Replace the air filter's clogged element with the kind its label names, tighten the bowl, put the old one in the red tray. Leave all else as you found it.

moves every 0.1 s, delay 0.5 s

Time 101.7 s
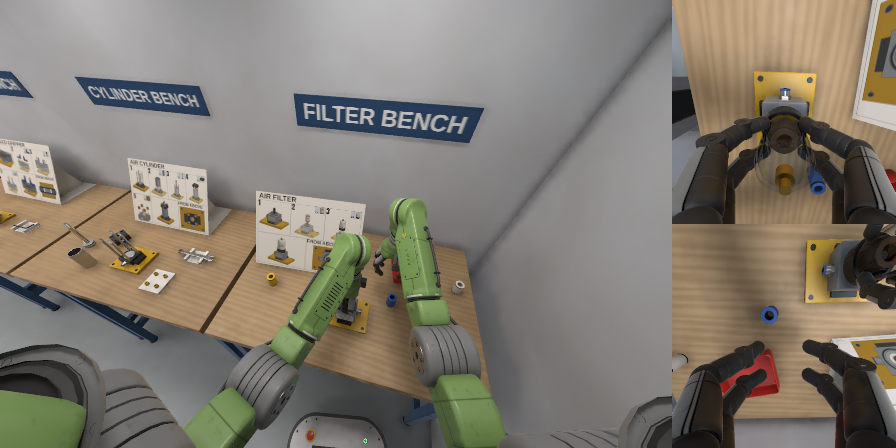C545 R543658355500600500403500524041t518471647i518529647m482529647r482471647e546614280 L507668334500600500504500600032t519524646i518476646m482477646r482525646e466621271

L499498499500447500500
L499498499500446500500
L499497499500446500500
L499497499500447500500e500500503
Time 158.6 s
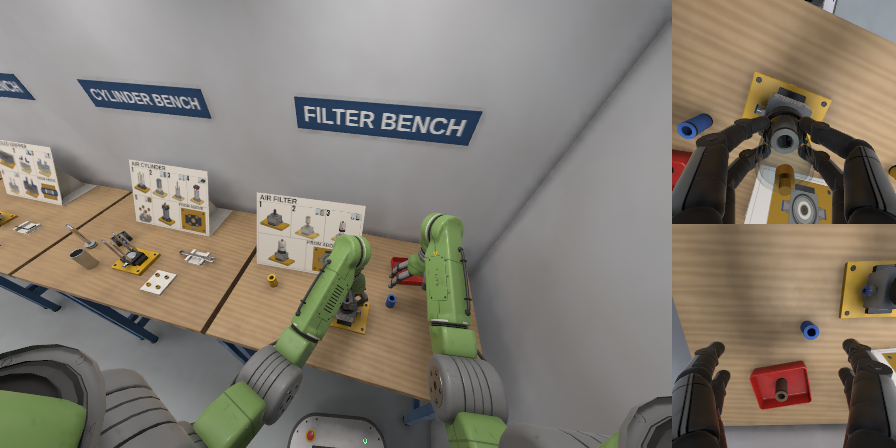C545 R561659342500600500403500525126t519426646i518574647m482574646r482426646e551615268 L507670335500600500401500512032t519524646i518476646m482477646r482525646e466626272

L500499500501554500500
L500499500500554500500
L500499500500555500500
L500499500500555500500
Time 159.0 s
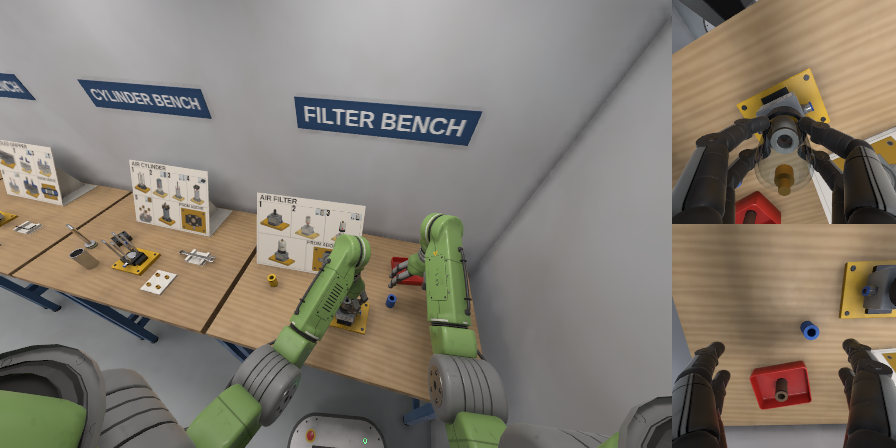C545 R561659342500600500403500525126t519426646i518574647m482574646r482426646e551615268 L507670335500600500440500580032t519524646i518476646m482477646r482525646e466623272

L500499500500555500500
L500499500500555500500
L500499500500555499500
L500499500500555499500
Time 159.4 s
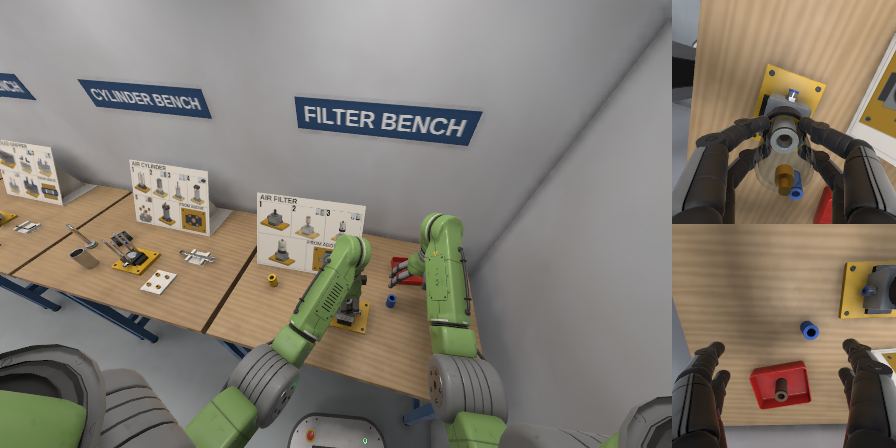C545 R561659342500600500403500525126t519426646i518574647m482574646r482426646e552615268 L507670335500600500515500599032t519524646i518476646m482477646r482525646e466619271

L500499500501555500500
L500499500501555500500
L500499500500555500500e500499501
L500499500500551500500
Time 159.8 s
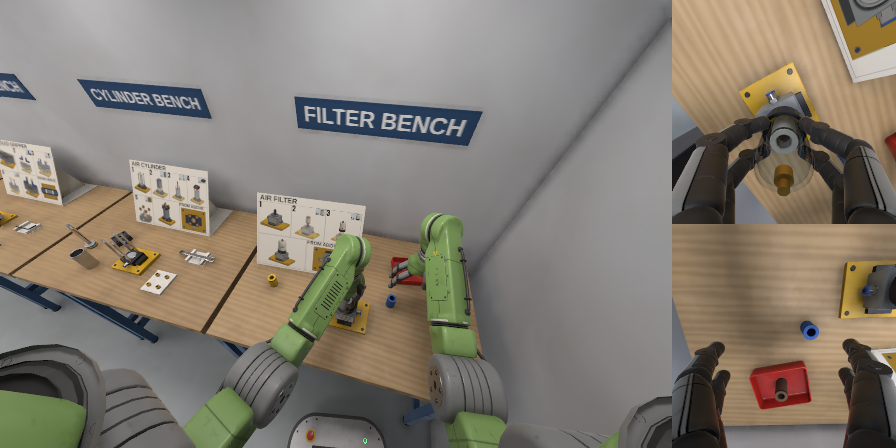C545 R561659342500600500403500525126t519426646i518574647m482574646r482426646e551615268 L507670335500600500582501557032t519524646i518476646m482477646r482525646e466616271

L500499500500532500500
L500499500500512500500
hold
hold
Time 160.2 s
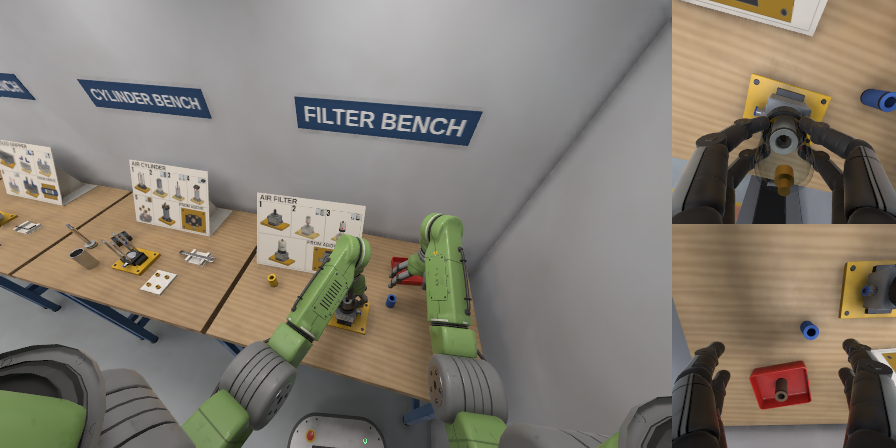C545 R561659342500600500403500525126t519426646i518574647m482574646r482426646e551615268 L507670335500600500598500481032t519524646i518476646m482477646r482525646e465614270

Lt500487495i500520493m500520493r500480493
Lt500496498i500507498m500507498r500493498
L500499499500498500500t500501500i500499500m500499500r500501500
L500499499500495500500t500501500m500499500r500501500
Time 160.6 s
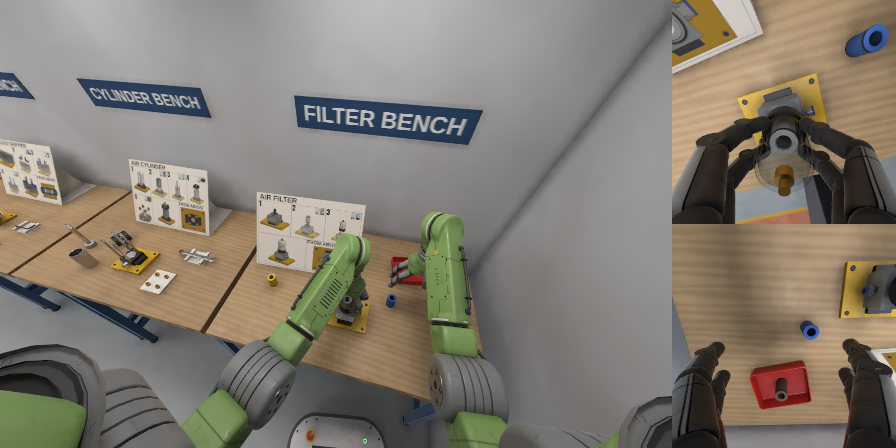C545 R561658342500600500403500525126t519426646i518574647m482574646r482426646e551615268 L507670335500600500583500445032t519524646i518476646m482477646r482525646e465612270

L500499499500485500500t500501500i500498500m500498500r500501500
L500499499500472500500t500502500i500498500m500498500r500502500
L500500499500459500500t500505500i500494500m500494500r500505500
L500500499500449500500t500505500m500494500r500506500
L499499499501446500500
L499499499501445500500m500498500r500502500
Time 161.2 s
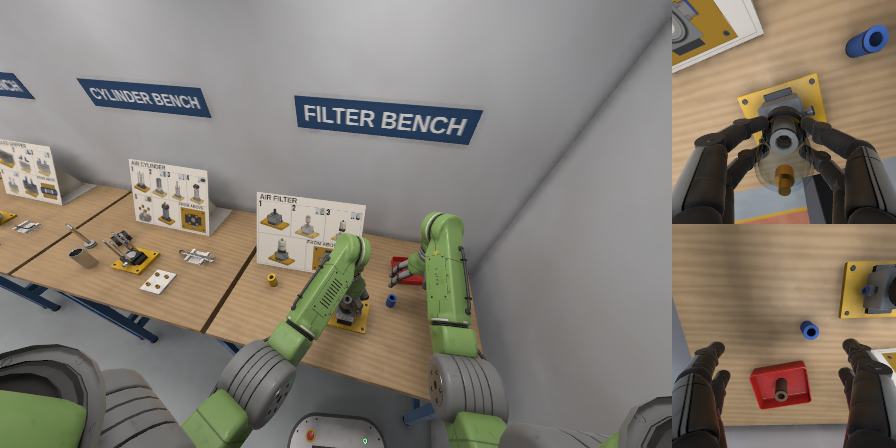C545 R561659342500600500403500525126t519426646i518574647m482574646r482426646e551615268 L507670335500600500586500449036t519526646i518474646m482474646r482527646e465613270

L499500499500445500500
L500500499500445500500r500499500
L500499499500445500500
L500499499500445500500
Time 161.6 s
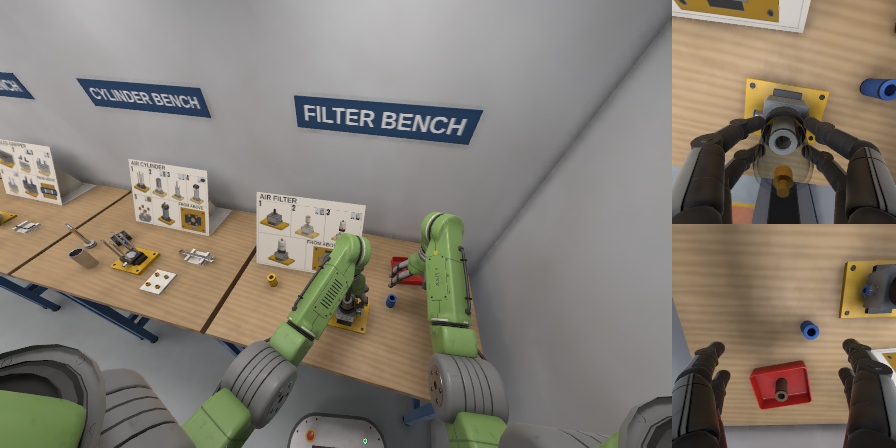C545 R561659342500600500403500525126t519426646i518574647m482574646r482426646e551615267 L507670335500600500600500510046t519531646i518469646m482469646r482531646e466616270

L499500499500445500500
L499499499500446500500
L499499499500445500500
L499499499500445500500
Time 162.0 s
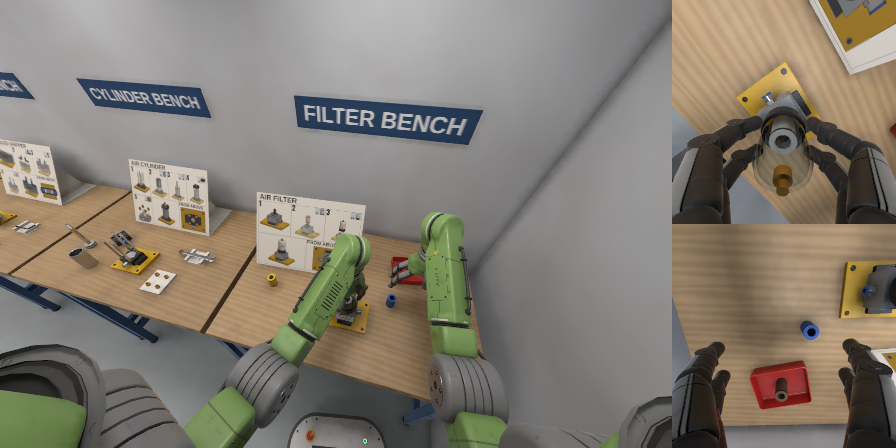C545 R561659342500600500403500525126t519426646i518574647m482574646r482426646e551615268 L507670335500600500562500578048t519532646i518468646m482467646r482532646e466620271

L500500499500445500500
L500500499500446500500
L499499499500446500500
L499499499500445500500
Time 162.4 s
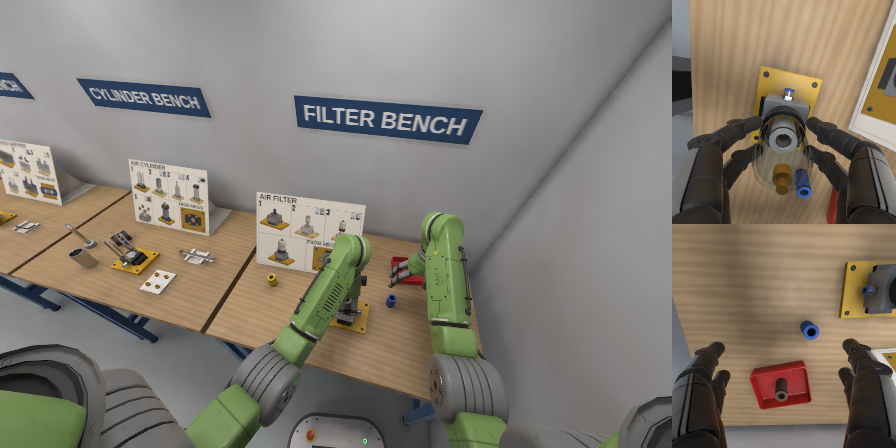C545 R561659342500600500403500525126t519426646i518574647m482574646r482426646e551615267 L507669335500600500487500599048t519532646i518468646m482467646r482532646e466624272

L499500499500445500500
L499500499500445500500e501505502
L499500499500445500500e500501501
L500499499500445500500e500499501
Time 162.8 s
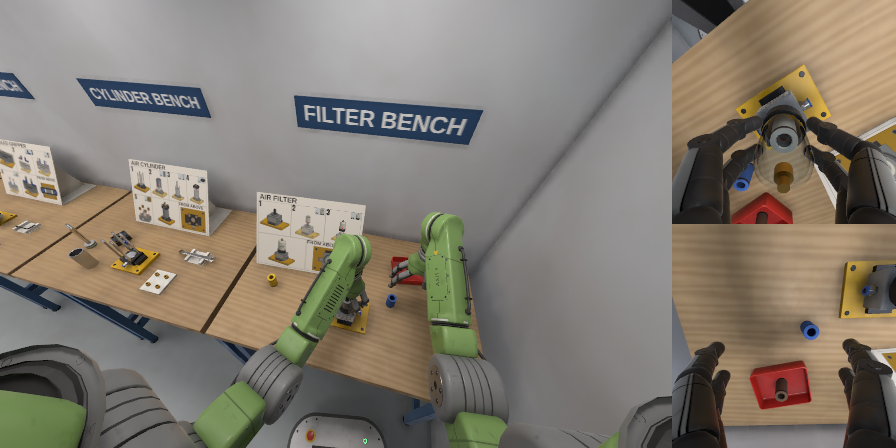C545 R561659342500600500403500525126t519426646i518574647m482574646r482426646e551615267 L507670335500600500419500559048t519532646i518468646m482467646r482532646e467628272

L500499499500446500500
L499499499500446500500e500501502
L499499499501445500500e499499501
L499500499501449500500
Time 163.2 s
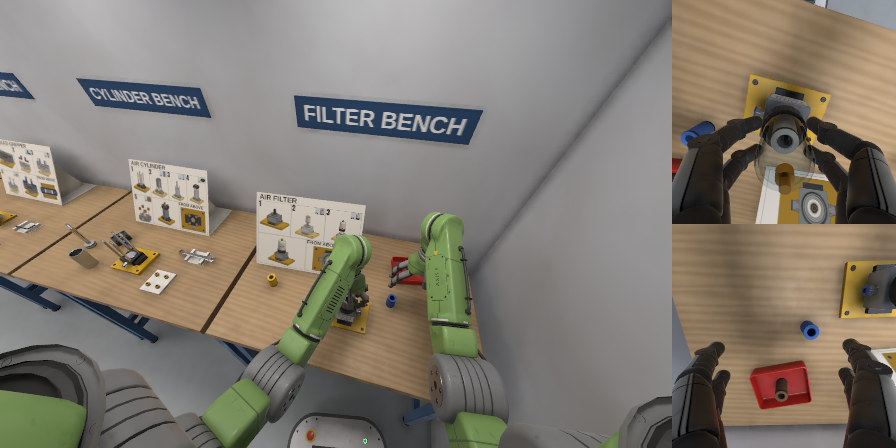C545 R561659342500600500403500525126t519426646i518574647m482574646r482426646e551615267 L507670335500600500402500482048t519532646i518468646m482467646r482532646e467630273

L499500498500468500500
L499499499500488500500
hold
hold
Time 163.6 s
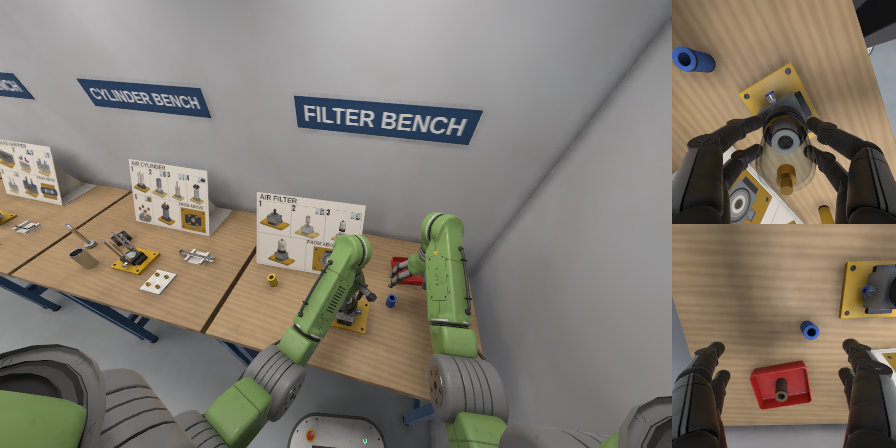C545 R561659342500600500403500525126t519426646i518574647m482574646r482426646e551615267 L507670335500600500444500417048t519532646i518468646m482467646r482532646e467631273

Lt500498500i500502500m500503500r500498500
Lt500496500i500504500m500505500r500495500
L499500499500501500500
L499500499500502500500t500496500i500504500m500505500r500495500
